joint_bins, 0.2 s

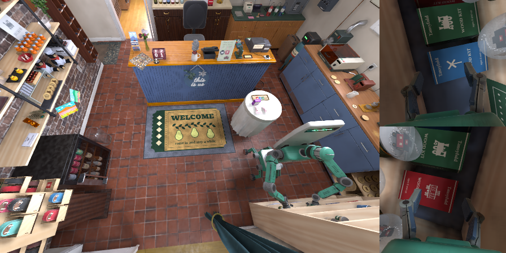R joints 89 28 56 90 -18 47 40, 715 -147 175, 94 28 -21, 22 0 97, 84. L joints 92 25 50 88 -22 45 47, 718 128 177, 92 -34 -20, -21 2 -98, 84. Torso joints 35. Base. Camera 291 -1349 1932, -43 6 -90, 8 100 3

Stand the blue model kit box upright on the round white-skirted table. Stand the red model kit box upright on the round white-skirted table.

128 126 128 126 131 128 128 185 127 126 129 123 127 125 130 185 128 128 128 128
